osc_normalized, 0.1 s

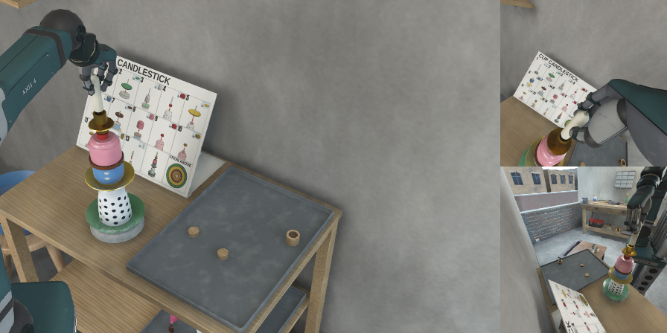R 206 473 425, -17 14 -97, 59 80 1, 13, tips 15 29 124, 24 59 125, 6 56 125. Base. Camera 422 -650 1121, 8 76 -64, 100 -9 3

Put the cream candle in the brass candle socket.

[0.001, 0.001, -0.003, -0.004, -0.008, 0.010, 1.00, 0.000, 0.000, 0.000, 0.000, 0.000, 0.000, 0.000, 0.000, 0.000, 0.000, 0.000, 0.000]
